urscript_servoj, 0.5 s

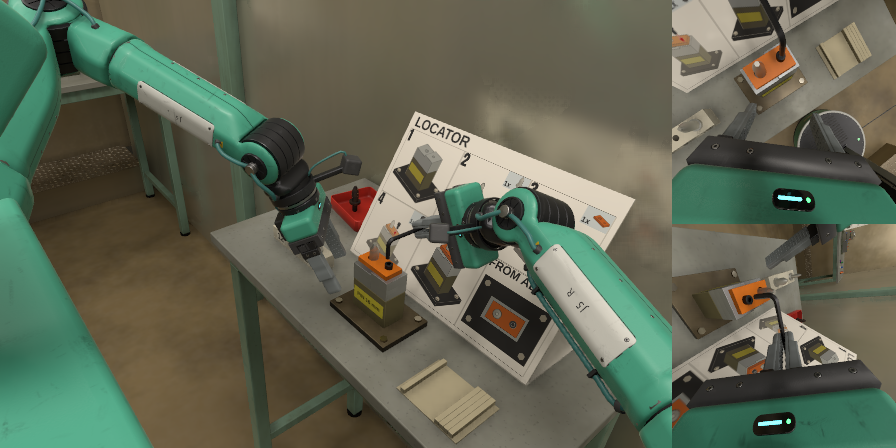R joints 80 20 -77 86 -74 44 -121, 648 129 1020, 8 86 -51, 4 51 86, 5. L joints -52 129 49 127 -88 46 27, 518 185 973, 30 -30 -91, -70 -71 0, 80. Torso joints 579. Base. Camera 125 -300 1442, 54 66 -53, 78 -63 0
servoj([1.3918, 0.3537, -1.3408, 1.4971, -1.2893, 0.7689, -2.1162]) # right
rq_move(243) # right
servoj([-0.9032, 2.2516, 0.8526, 2.2102, -1.5367, 0.8050, 0.4626]) # left
rq_move(70) # left
set_torso([0.579])
set_base([0.000, 0.000, 0.0000])

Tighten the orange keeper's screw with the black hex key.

servoj([1.3697, 0.3565, -1.3335, 1.4889, -1.2818, 0.7629, -2.1437]) # right
rq_move(255) # right
set_base([0.000, 0.000, 0.0003])
